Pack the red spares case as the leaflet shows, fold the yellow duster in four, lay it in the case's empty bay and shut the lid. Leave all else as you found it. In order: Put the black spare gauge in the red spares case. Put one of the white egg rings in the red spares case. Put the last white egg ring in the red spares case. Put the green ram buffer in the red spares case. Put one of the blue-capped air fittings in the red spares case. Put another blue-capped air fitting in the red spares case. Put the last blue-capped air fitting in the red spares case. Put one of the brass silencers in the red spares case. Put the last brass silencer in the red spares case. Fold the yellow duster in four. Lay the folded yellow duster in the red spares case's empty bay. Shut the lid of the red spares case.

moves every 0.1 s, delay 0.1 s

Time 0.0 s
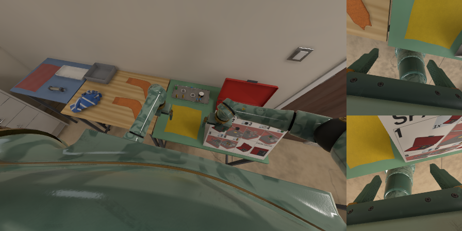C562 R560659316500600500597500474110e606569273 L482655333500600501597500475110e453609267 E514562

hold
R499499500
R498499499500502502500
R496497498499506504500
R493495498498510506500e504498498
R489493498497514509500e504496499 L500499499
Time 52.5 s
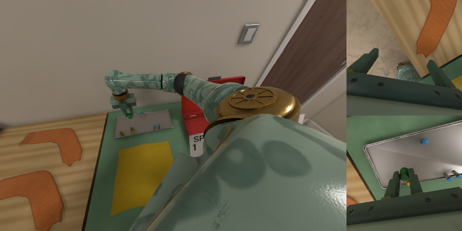C548 R442618359499600501598501522021e512563351 L384604228479597514554500584110e399558149 E443548

R558500493498499499500
R558500493
R557500494499499499500
R557500494
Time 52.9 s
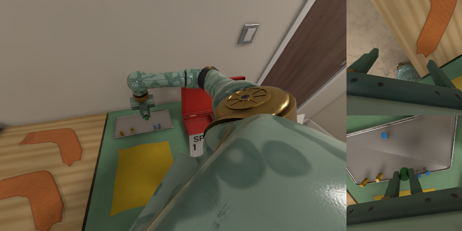C548 R466618356499600500597501523021e536560355 L384604228479597514554500584110e399558149 E443548

R557500493499499499500
R557499493
R557499494499499499500
R557500496
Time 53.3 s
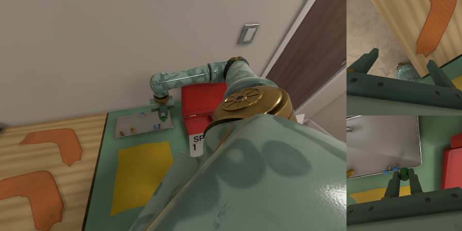C548 R489618354499600501597500525021e558551354 L384604228479597514554500584110e399558149 E443548

R557500497499499500500
R558499498
R557499498500499500500e533459475
R557499499
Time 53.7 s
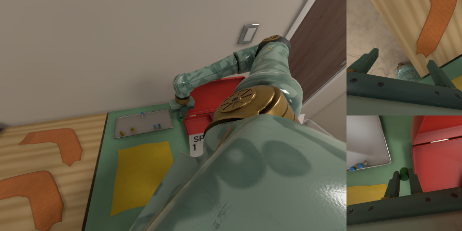C548 R513618353499600500597500526021e576533346 L384604228479597514554500584110e399558149 E443548

R556499501
R557500501499499499500
R556500501
R556499501500499500500e517477470
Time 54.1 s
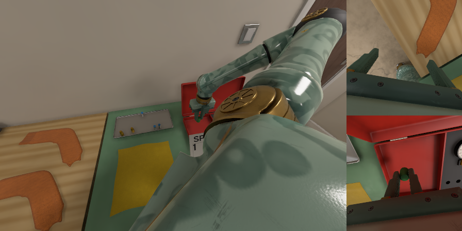C548 R537618353500600500596500527021e587517334 L384604228479597514554500584110e399558149 E443548

R556499501e518482469
R557499501e515486471
R556500502500499499500e513490474
R556500502e513494474
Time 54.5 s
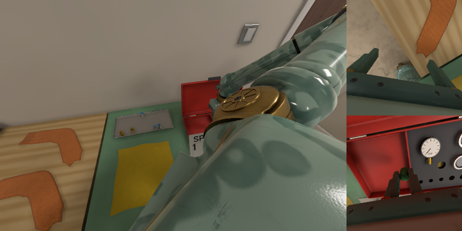C548 R561618354499600500596500528021e594509322 L384604228479597514554500584110e399558149 E443548

R554501501500499500500e512499476
R547506501500499500500e511505483
R539513501
R523519501
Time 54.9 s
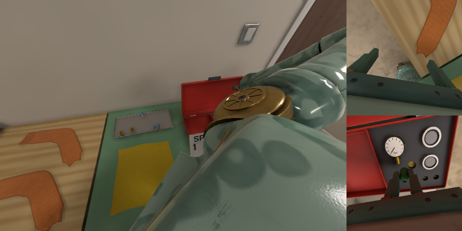C548 R582620354499600500596501529021e600509312 L384604228479597514554500584110e399558149 E443548

R508521500
R500513500
R499504500
hold
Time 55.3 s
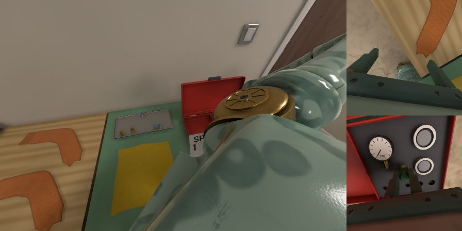C548 R586627354500600500596500530021e601513314 L384604228479597514554500584110e399558149 E443548

hold
hold
R499502500
R499503499
R499504499
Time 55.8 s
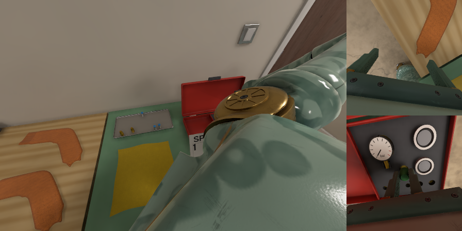C548 R586628354500600500596500530021e601514314 L384604228479597514554500584110e399558149 E443548

R500504500
R500505500
R500505500
R500504500
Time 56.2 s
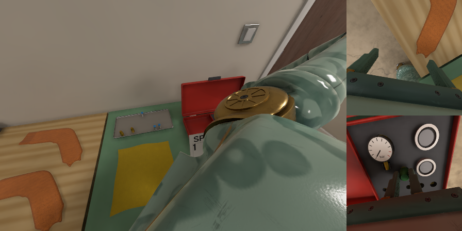C548 R586630354500600500596500530021e600515316 L384604228479597514554500584110e399558149 E443548

R500505500
R500505500
R501504500
hold
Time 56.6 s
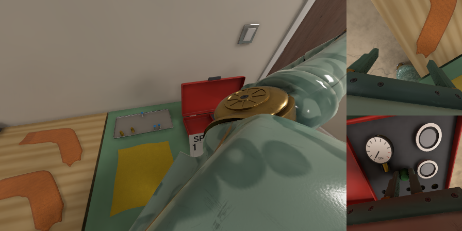C548 R586632354500600500596500530021e600516317 L384604228479597514554500584110e399558149 E443548

R500500499
hold
hold
R500500500500500500515
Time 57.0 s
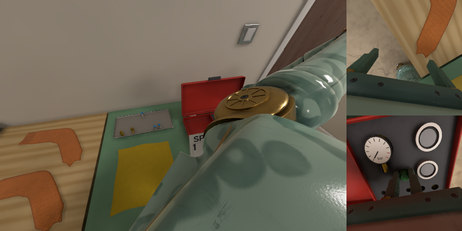C548 R586632354500600500596500530021e600516317 L384604228479597514554500584110e399558149 E443548

R500500500500500500507
R500498500
R499486500
R496475500e503486486
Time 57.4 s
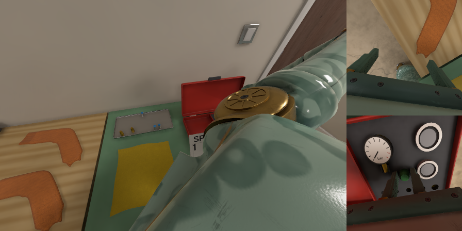C548 R586632354500600500596500530028e600516317 L384604228479597514554500584110e399558149 E443548

R482474499499504500500
R465482499499509500500
R453492499500511500500
R448498498500512500503e486500522
